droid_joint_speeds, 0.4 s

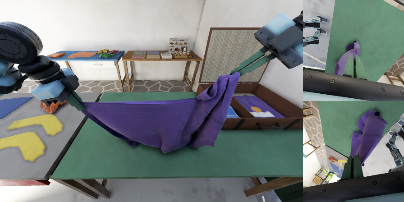R joints 121 60 -59 104 115 -94 -72, 453 -253 1260, 24 50 -83, -75 -46 -49, 3. L joints 110 56 -61 115 99 -105 -23, 442 255 1139, 14 -14 -98, 99 12 12, 3. Torso joints 455. Base. Head 0 39. Camera 170 0 1381, 78 0 -63, 0 -100 0

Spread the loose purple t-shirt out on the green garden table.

[-0.01, 0.01, 0.00, 0.00, 0.00, 0.01, 0.01, 0.98, 0.00, -0.01, 0.00, -0.01, 0.00, -0.01, -0.01, 0.96, 0.000, 0.000, 0.000, 0.000, 0.00, 0.00]
